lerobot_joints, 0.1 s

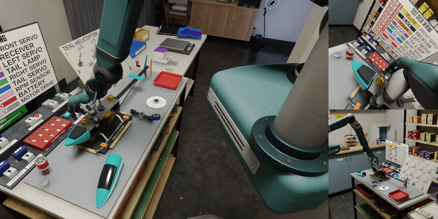R joints -59 61 99 -16 0, 346 513 142, 0 0 -100, 51 86 0, 49, tips 15 3 124, 15 91 125, 6 44 74. Torso joints 873. Base. Camera -188 359 604, 76 -17 -63, -18 -98 5
{"j1.pos": -59.4, "j2.pos": 60.8, "j3.pos": 98.5, "j4.pos": -16.1, "j5.pos": 0.1, "grip.pos": 51, "thumb_x.pos": 14.6, "thumb_y.pos": 3.4, "thumb_z.pos": 124.3, "index_x.pos": 14.5, "index_y.pos": 90.6, "index_z.pos": 124.9, "middle_x.pos": 6.5, "middle_y.pos": 43.9, "middle_z.pos": 74.1, "t1.pos": 873.1, "forward.pos": 0.0, "left.pos": 0.0, "turn_left.pos": 0.0}

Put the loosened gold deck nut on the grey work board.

{"j1.pos": -59.4, "j2.pos": 60.9, "j3.pos": 98.6, "j4.pos": -16.3, "j5.pos": 0.1, "grip.pos": 49, "thumb_x.pos": 15.5, "thumb_y.pos": 4.4, "thumb_z.pos": 123.3, "index_x.pos": 15.5, "index_y.pos": 87.6, "index_z.pos": 121.9, "middle_x.pos": 6.5, "middle_y.pos": 43.9, "middle_z.pos": 74.2, "t1.pos": 873.1, "forward.pos": 0.0, "left.pos": 0.0, "turn_left.pos": 0.0}
